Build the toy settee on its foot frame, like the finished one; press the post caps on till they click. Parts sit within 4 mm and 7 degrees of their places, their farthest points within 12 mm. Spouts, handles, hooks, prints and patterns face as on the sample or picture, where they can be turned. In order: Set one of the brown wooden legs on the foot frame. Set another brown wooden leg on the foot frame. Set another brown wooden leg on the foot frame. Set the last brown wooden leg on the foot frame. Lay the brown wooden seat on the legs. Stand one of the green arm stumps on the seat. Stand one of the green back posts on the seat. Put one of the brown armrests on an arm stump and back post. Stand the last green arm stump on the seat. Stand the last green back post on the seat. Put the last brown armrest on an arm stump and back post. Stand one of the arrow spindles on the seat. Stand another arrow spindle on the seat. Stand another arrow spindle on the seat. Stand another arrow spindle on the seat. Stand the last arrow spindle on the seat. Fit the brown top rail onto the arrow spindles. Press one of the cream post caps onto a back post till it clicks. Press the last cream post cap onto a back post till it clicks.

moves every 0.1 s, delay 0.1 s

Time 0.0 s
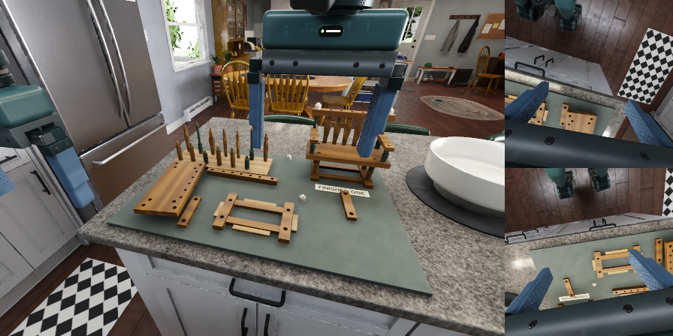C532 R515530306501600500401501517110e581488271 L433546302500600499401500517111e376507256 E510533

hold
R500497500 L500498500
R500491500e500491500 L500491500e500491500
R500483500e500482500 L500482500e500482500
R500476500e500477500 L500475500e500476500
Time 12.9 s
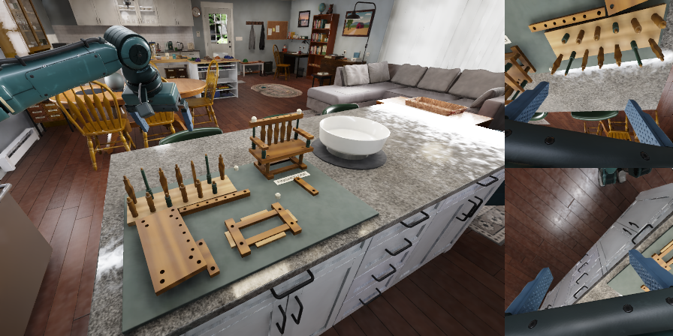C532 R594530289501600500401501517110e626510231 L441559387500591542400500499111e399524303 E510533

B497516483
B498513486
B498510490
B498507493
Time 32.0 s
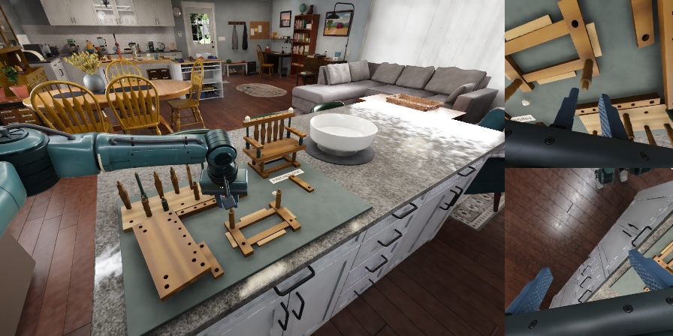C532 R594530289501600500401501517110e626510231 L480605363499596527400499499030e415539315 E510533

L463498535
L460501538499500500500e494502498
L459501539e497500499
L461500538
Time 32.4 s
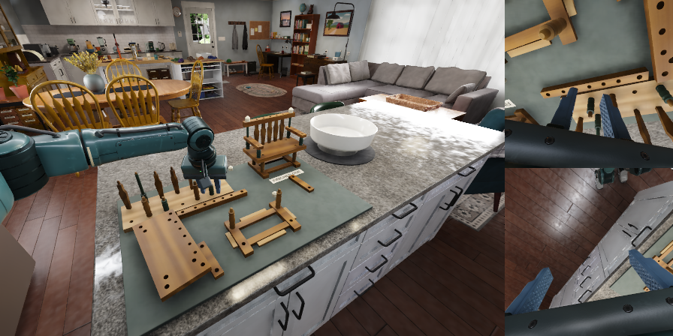C532 R594530289501600500401501517110e626510231 L467604376499597525400499499034e411540313 E510533

L464500534
L473501526500500501500
L483501517
L493500508500500500500
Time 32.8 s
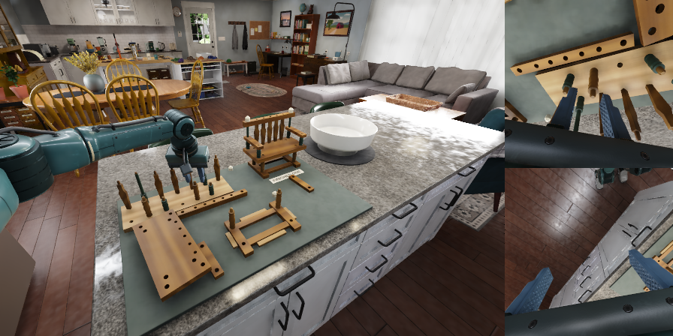C532 R594530289501600500401501517110e626510231 L452604390498597524400498499034e412541313 E510533

hold
hold
hold
L500505500
L500511500
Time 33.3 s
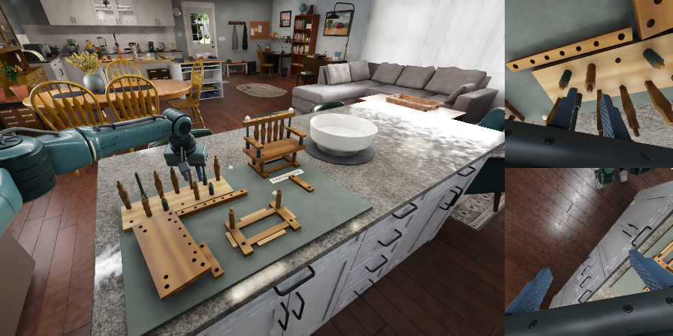C532 R594530289501600500401501517110e626510231 L451604391499597524400499499034e413542314 E510533

L500520500
L500525500
L500522500
L501515500
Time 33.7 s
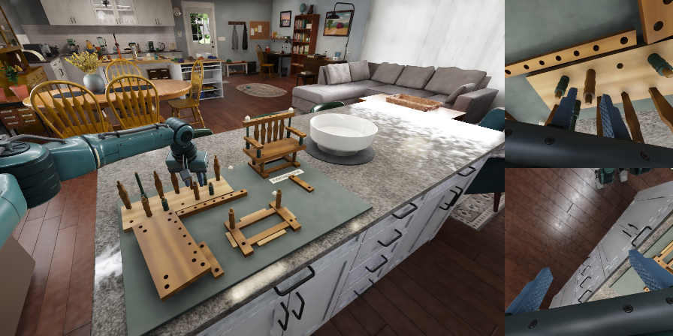C532 R594530289501600500401501517110e626510231 L451611391499597524400499499034e413545314 E510533

L501507500
L500503500
hold
L500500500500499501466
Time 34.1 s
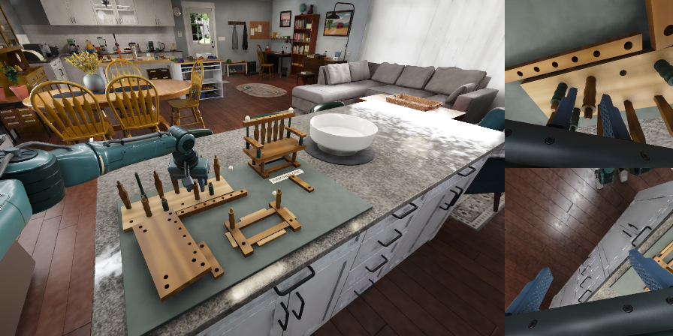C532 R594530289501600500401501517110e626510231 L451615391499597525400499499034e414547314 E510533

L500500500
L500500500500500500500
hold
hold
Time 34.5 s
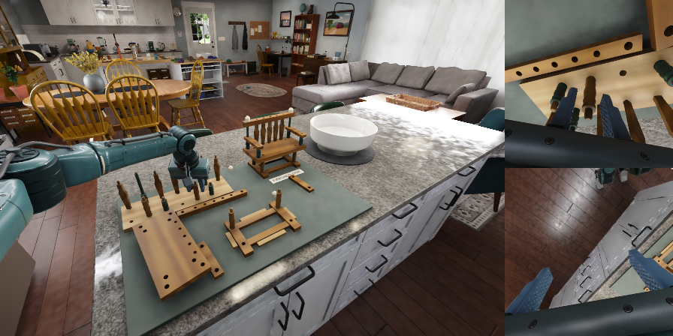C532 R594530289501600500401501517110e626510231 L451616391498597525400498499034e414547314 E510533

hold
hold
hold
L500499500
L500494500
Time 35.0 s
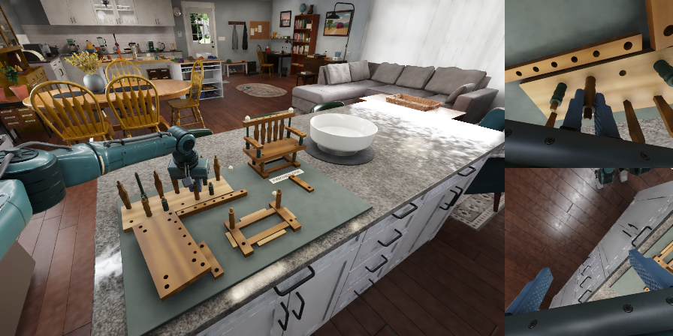C532 R594530289501600500401501517110e626510231 L451616391498597525400498499016e414547314 E510533

L501488500
L505481499
L512479496e501487502
L526485491e508487503
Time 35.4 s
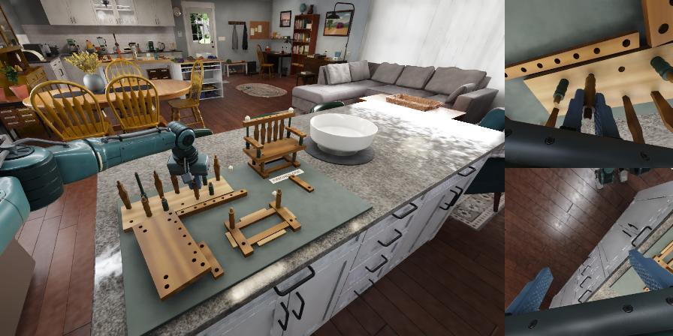C532 R594530289501600500401501517110e626510231 L451611391498597525400498499016e414545314 E510533

L540493487
L550498484
L554499483
L556500482
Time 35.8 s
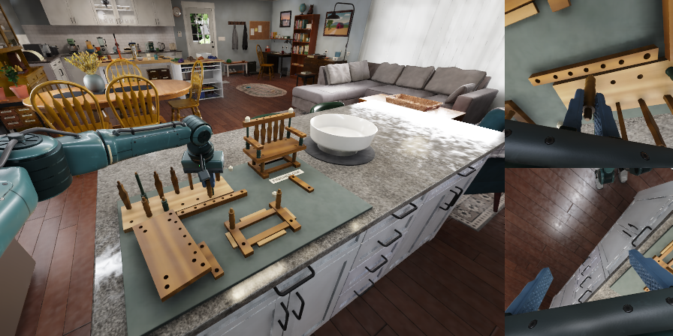C532 R594530289501600500401501517110e626510231 L466607387498597525400498499016e419542316 E510533

L556501481e531498507
L556500482e534498506
L555500482e536500505
L556500482e539501503
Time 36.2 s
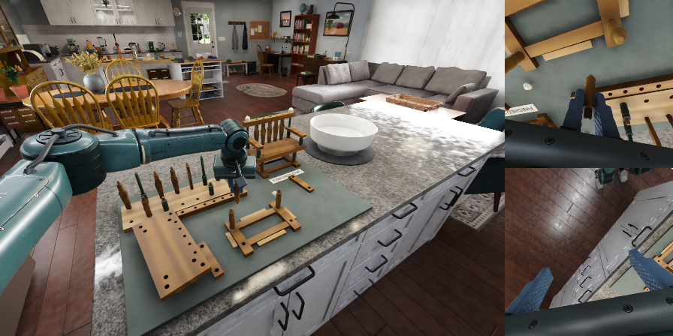C532 R594530289501600500401501517110e626510231 L486607380498597525400498499016e432542319 E510533

L554500483e541499501
L553501483
L550502484
L546505485
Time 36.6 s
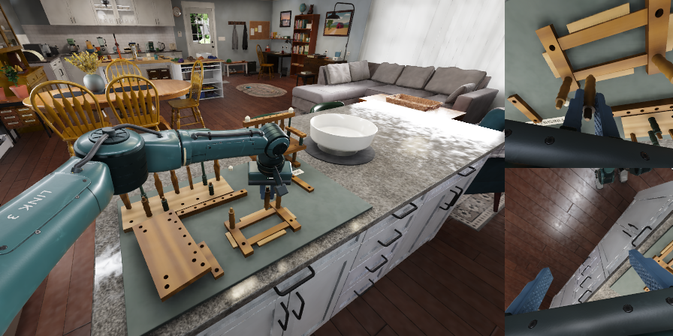C532 R594530289501600500401501517110e626510231 L512607372498597525400498499016e449542320 E510533

L539507487
L524506492
L509503497
hold
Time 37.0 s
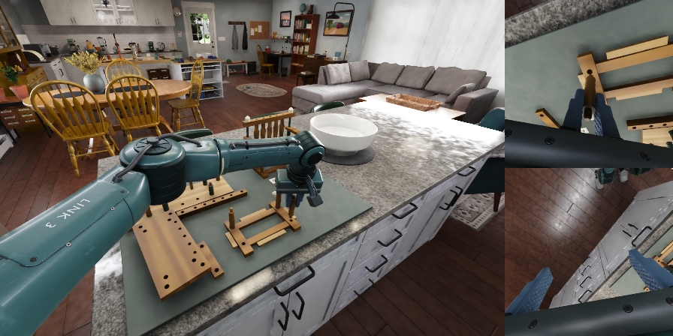C532 R594530289501600500401501517110e626510231 L528609367498597525400498499016e463545318 E510533

hold
L499504500500499500500
L500509500
L500511500
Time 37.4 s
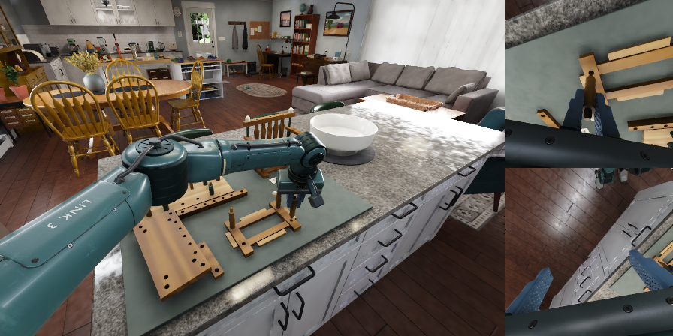C532 R594530289501600500401501517110e626510231 L528610367498597525400498498016e463545318 E510533

L500510501
L500511501
L500513501
L500515501e503505499
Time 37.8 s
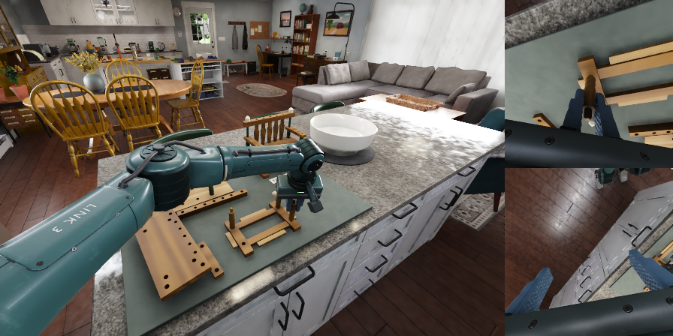C532 R594530289501600500401501517110e626510231 L528614367498597525400498498016e464547317 E510533

L500516501499500500500
L500514501
hold
L500509501499500500500
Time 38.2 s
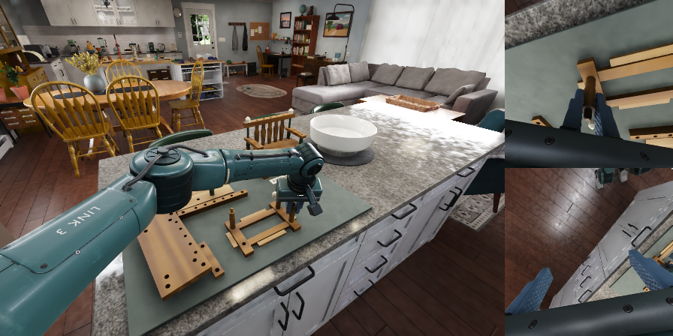C532 R594530289501600501401501517110e627511232 L528616368498597526400498498016e465548318 E510533

L499504500
L500502500
L500501499500500500500
L500500499
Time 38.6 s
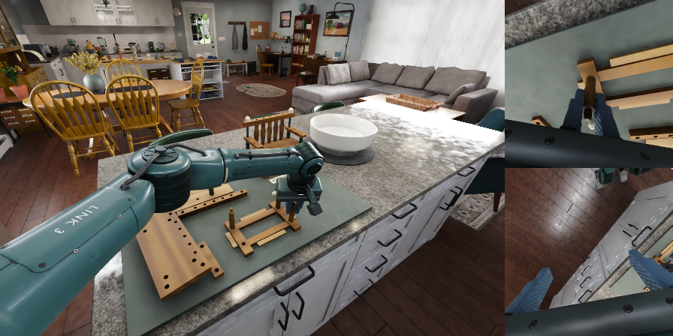C532 R594530289501600500401501517110e626510231 L528615367498597525400499498016e464548317 E510533

hold
hold
L500500500499500500515
hold
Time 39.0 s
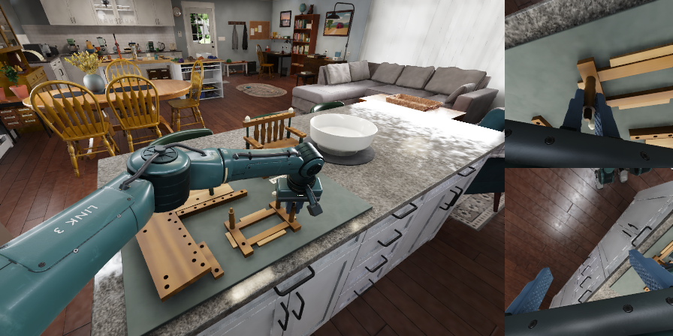C532 R594530289501600500401501517110e626510231 L528616367498597526400499498016e464548317 E510533

L500500500500500500500
hold
hold
hold
L500498500
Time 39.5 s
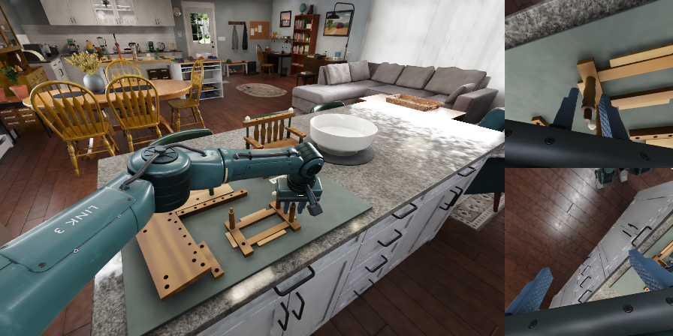C532 R594530289501600500401501517110e626510231 L528616367498597525400499498031e464548317 E510533

L500493500
L499485500
L498476500
L492472500
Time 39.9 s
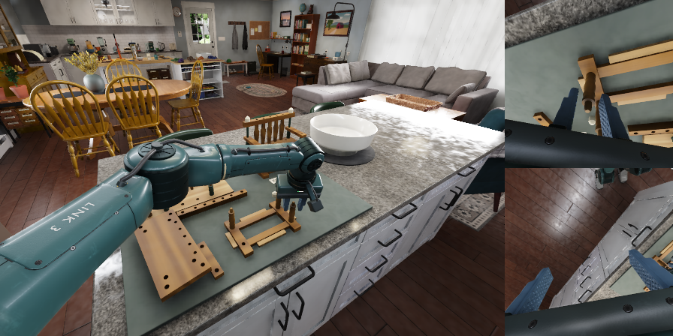C532 R594530289501600500401501517110e626510231 L527611367498597526400499498031e463546318 E510533

L481474501e477482504
L467481501500500500504e465484506
L455486502e454487505
L450492503e452492503
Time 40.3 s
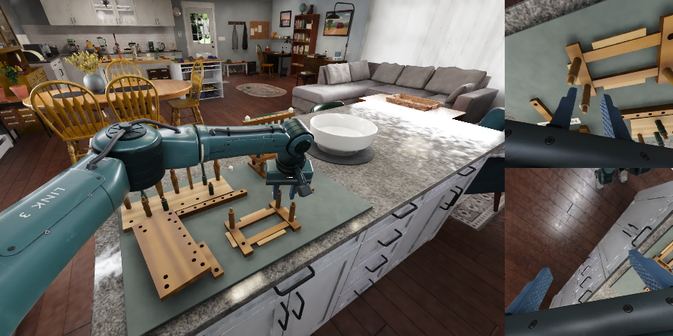C532 R594530289501600500401501517110e626510231 L520602367498597526400499498035e454539319 E510533

L447496503e449495499
L447498503e450498496
L447500502e452500493
L446500502e453500490
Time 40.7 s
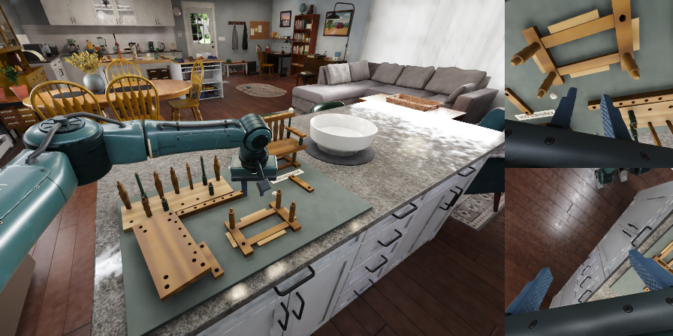C532 R594530289501600500401501517110e626510231 L496600368498597526400499498035e434537319 E510533

L445500503e456500488
L445500503499501500500e457499485
L445501503e459500483
L446500502e461501481
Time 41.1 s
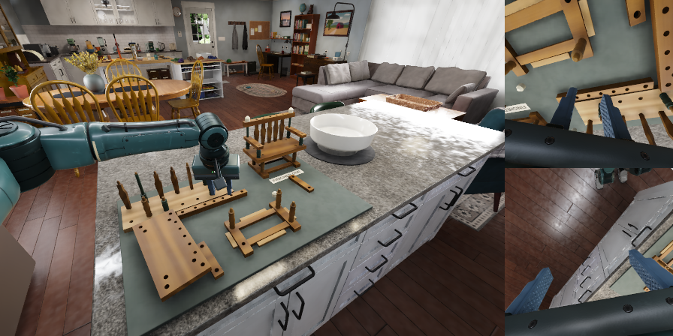C532 R594530289501600500401501517110e626510231 L476600369499597525400499498035e414537314 E510533

L446500503500500501500e463501479
L445500503e467501479
L446500503
L446501502
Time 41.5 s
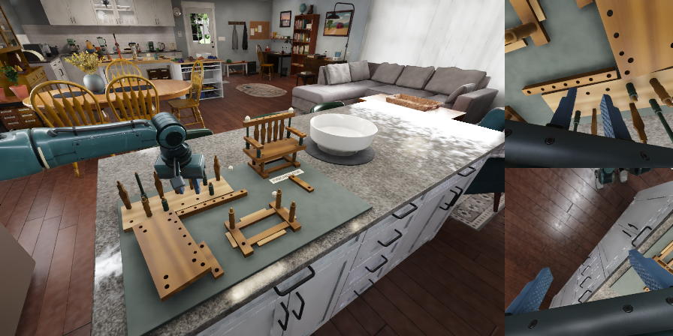C532 R594530289501600500401501517110e626510231 L451600370498597525400499499035e399537306 E510533

L446503502
L447506502
L449509503
L458509503e487502486
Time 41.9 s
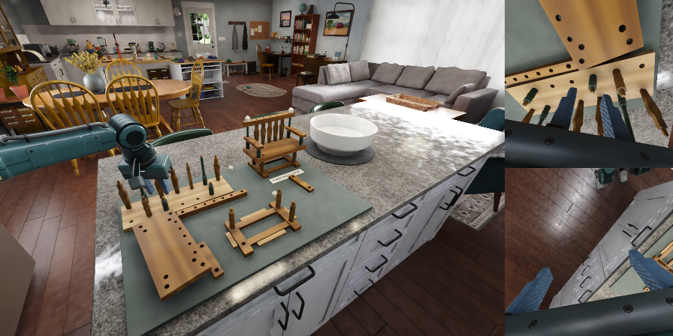C532 R594530289501600500401501517110e626510231 L428601371498597524400499499035e388540297 E510533

L470507502
L483503501
hold
hold
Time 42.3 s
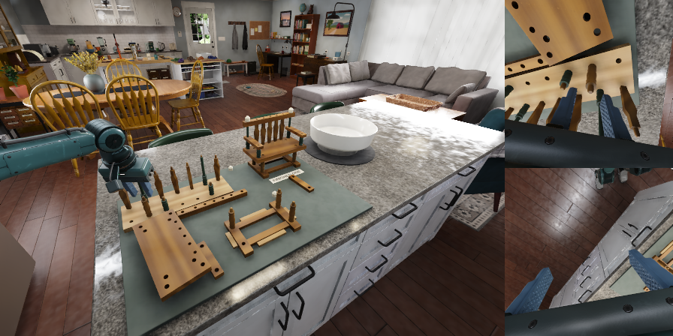C532 R594530289501600500401501517110e626510231 L418604371498597524400499499035e384541292 E510533

hold
hold
L500506500
L500512500
L500520500
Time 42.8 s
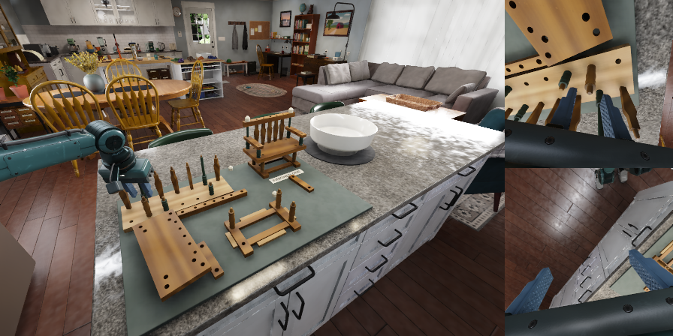C532 R594530289501600500401501517110e626510231 L417605371498597524400498499035e384541292 E510533

L500524501
L500522501
L501515501
L501508500
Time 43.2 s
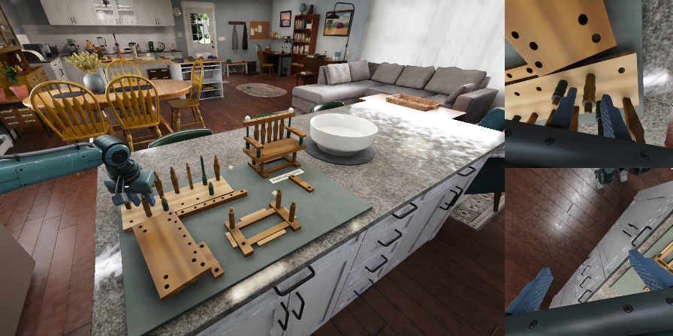C532 R594530289501600500401501517110e626510231 L417613371498597524400498499035e385544293 E510533

hold
hold
L499500500500501500465
hold
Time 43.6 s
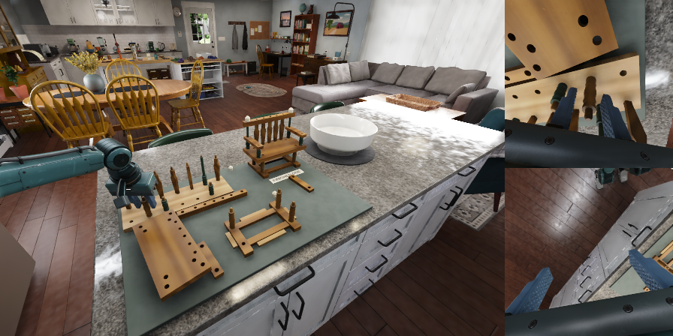C532 R594530289501600500401501517110e626510231 L417615371498597524400498499035e385544293 E510533

L500500500500500500500
hold
hold
hold
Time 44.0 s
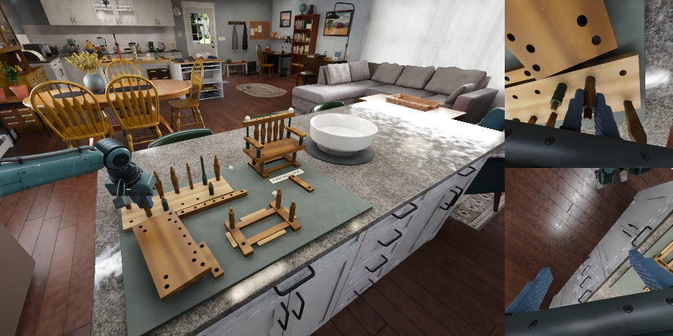C532 R594530289501600500401501517110e626510231 L417615371498597524400498499017e385544293 E510533

L500499500
L500495500
L501489500
L503482498
L508476496
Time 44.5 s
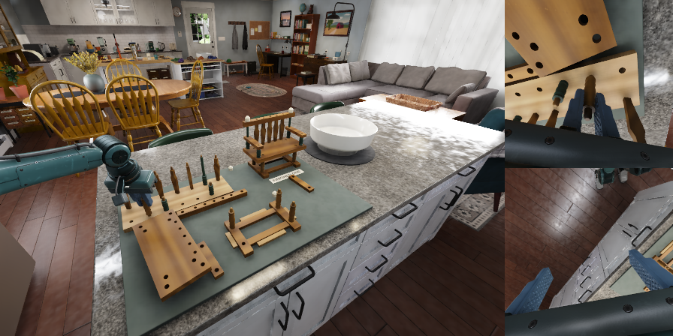C532 R594530289501600500401501517110e626510231 L417613371498597524400498499016e385544293 E510533

L522477492e502491502
L534482488e504490504
L541489486e508493509
L542494485e510497511
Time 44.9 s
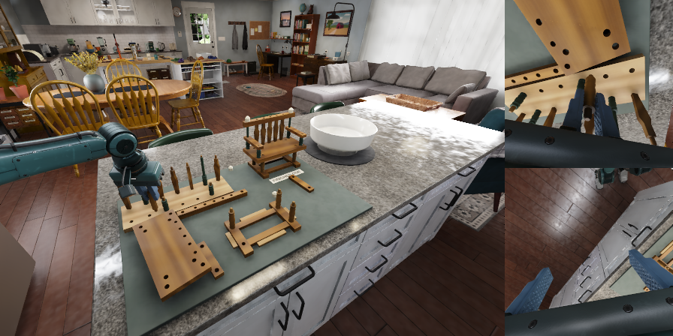C532 R594530289501600500401501517110e626510231 L428604368498597525400498499016e385541293 E510533

L545499484e513496513
L548500482
L551499482
L552499482
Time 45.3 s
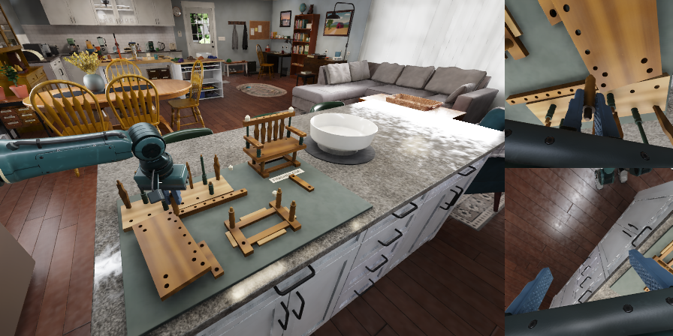C532 R594529289501600500401501517110e626510231 L447602361498597525400498499016e390538298 E510533

L551501482
L552501482500499499500
L550501483e531496520
L549502483
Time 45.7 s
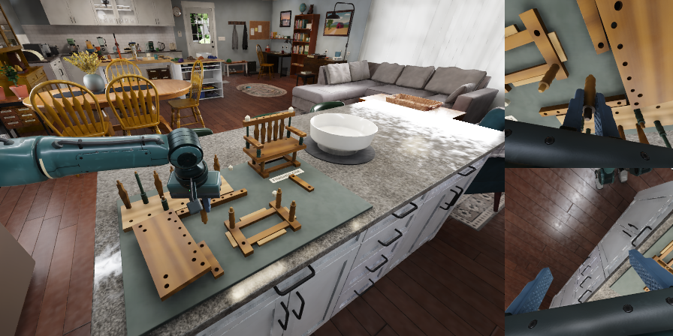C532 R594529289501600500401501517110e626510231 L468602354498597525400499498016e400538307 E510533

L548508483
L547514483
L537515487
L524511492
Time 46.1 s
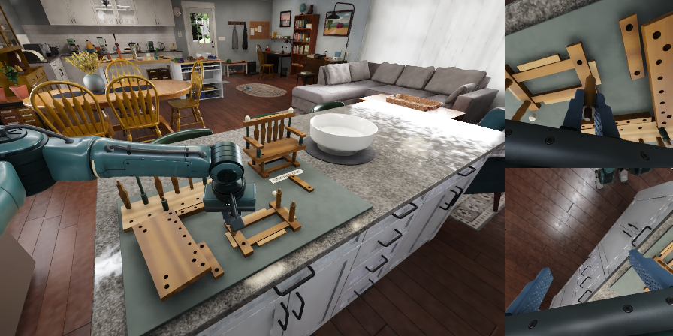C532 R594530289501600500401501517110e626510231 L488607347498597525400499498016e415539315 E510533

L511506496
hold
hold
L499505500
L499509500
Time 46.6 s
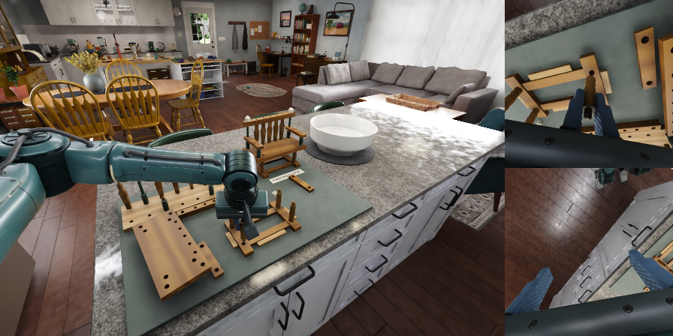C532 R594530289501600500401501517110e626510231 L492609345498597525400499498016e421541317 E510533

L499511500500500501500e503503501
L500510500e503502501
L501511500e503503501
L500513501499500500500
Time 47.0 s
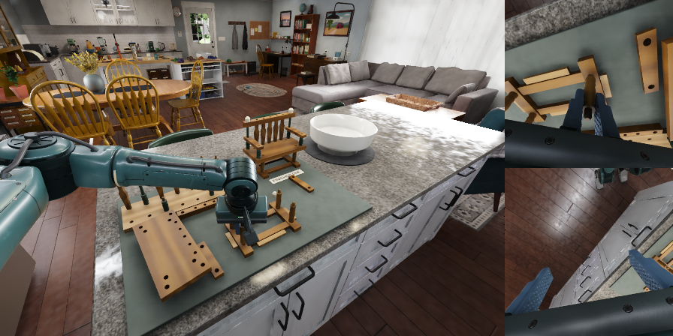C532 R594530289501600500401501517110e626510231 L492613345498597525400498498016e421543317 E510533

L500515501
L500514501
L500514501
hold
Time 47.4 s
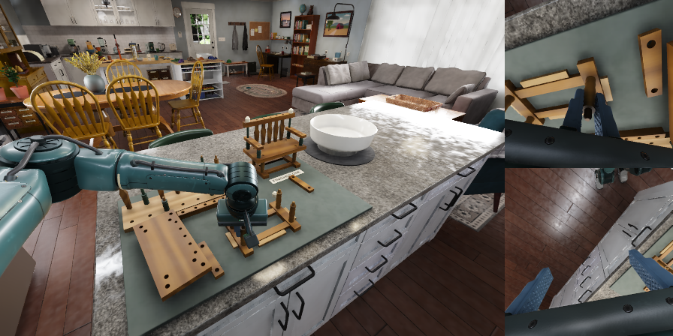C532 R594530289501600501401501517110e626510231 L492615346498597526400498498016e422544318 E510533

L500509500
L499503499
L500501498
L500500498
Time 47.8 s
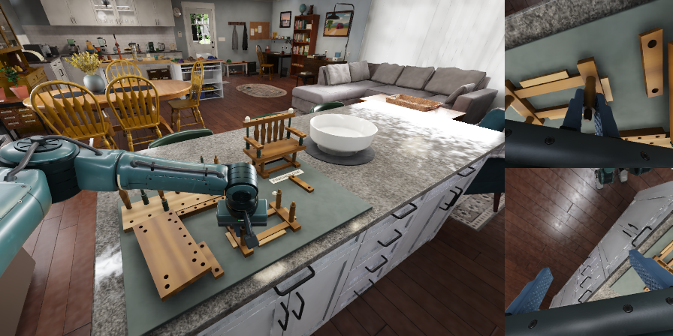C532 R594530289501600500401501517110e626510231 L492615346498597526400498498016e422544317 E510533

hold
hold
hold
L500499498500500499500
L500499498501500499515
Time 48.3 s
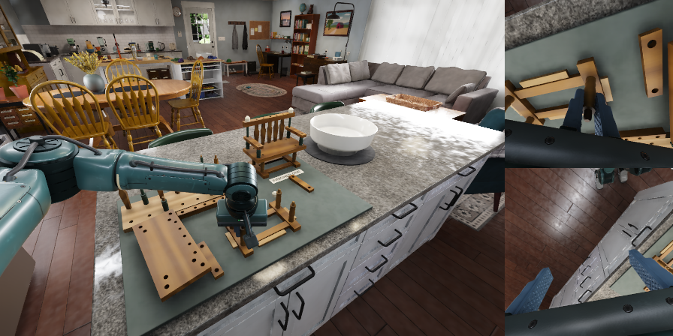C532 R594530289501600500401501517110e626510231 L492615346498597525400498498016e422544317 E510533

hold
hold
hold
hold
